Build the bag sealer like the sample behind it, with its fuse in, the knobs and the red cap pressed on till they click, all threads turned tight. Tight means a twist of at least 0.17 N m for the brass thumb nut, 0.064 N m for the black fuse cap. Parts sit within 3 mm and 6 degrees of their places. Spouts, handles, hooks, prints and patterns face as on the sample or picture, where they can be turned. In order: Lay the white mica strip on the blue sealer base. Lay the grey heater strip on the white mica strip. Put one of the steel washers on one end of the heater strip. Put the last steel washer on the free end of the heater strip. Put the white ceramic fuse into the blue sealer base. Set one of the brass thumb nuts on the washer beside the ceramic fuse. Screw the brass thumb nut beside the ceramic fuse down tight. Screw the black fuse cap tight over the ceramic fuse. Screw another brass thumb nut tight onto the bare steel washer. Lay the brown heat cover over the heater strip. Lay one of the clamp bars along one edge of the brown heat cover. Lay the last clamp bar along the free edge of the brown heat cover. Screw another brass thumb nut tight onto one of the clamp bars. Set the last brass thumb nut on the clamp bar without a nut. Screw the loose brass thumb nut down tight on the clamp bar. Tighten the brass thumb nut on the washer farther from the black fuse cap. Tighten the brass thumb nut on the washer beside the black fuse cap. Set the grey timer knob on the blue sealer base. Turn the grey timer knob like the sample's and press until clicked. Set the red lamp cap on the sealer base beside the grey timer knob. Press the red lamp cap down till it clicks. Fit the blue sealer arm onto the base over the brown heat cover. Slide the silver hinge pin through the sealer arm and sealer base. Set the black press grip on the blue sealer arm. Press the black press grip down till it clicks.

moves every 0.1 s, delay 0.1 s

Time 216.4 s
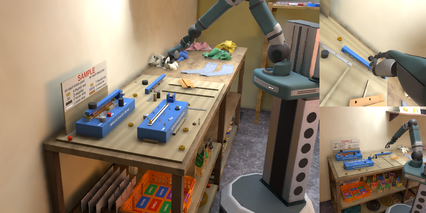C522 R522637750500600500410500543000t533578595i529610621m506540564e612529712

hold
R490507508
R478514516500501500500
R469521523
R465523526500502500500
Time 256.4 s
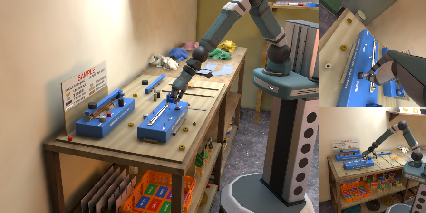C522 R521647635483596521429502430000t515538624i516555625m506545565e606533672

R502501500
R501500500500499502500
hold
hold
R500502500
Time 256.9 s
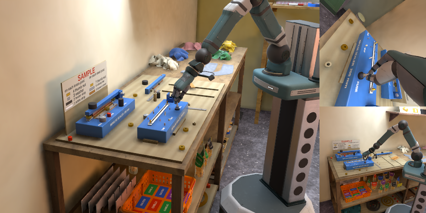C522 R522647635476595520431498428000t515538624i516555625m506545565e607532672

R500505500
R500506500
R500505500
R500503500
hold
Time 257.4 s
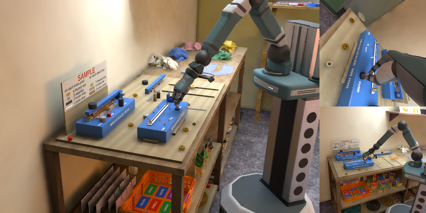C522 R522649635476595520431498428000t515538624i516555625m506545565e606533672

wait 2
Rt501503499i501497499
Rt499500500i500499500
Rt500498500i500502500
Rt500496500i499504500
Rt500496500i499504500
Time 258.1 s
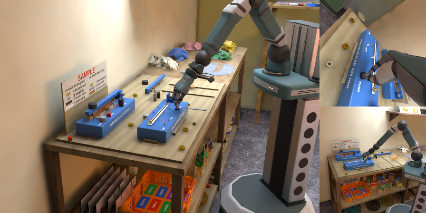C522 R522650635476595520431498428000t515537624i516556626m506545565e606533672

Rm500500501
Ri500502500m500501503
Rm500499506
R500498500t500499500i500501500m500499506
R500494500m500500503
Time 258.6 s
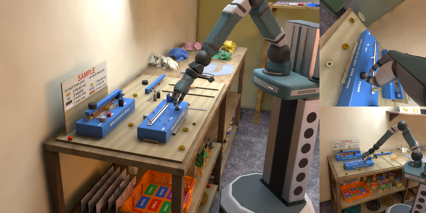C522 R522650635476595520431498428004t515533624i516560625m507545568e606533672

R500489500m500500502
R500484500m500500502
R500485501
Rm500500502
hold
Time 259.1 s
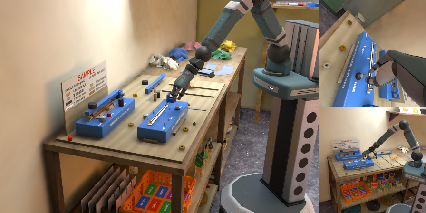C522 R522644635476595520431498428005t515532624i516561625m507544573e609531673

R500500500m500499501
hold
hold
hold
hold
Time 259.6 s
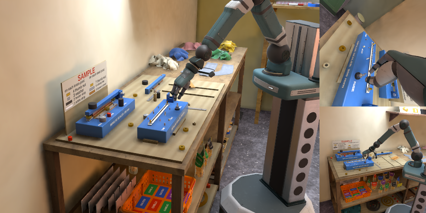C522 R522643635476595520431498428005t515532624i516561625m507543574e609531673

hold
R504501489497502497500t500497500i499504500
R509503477494505494500t500489500i499511500
R513511467491507492500
R515520461490509491500i500507500
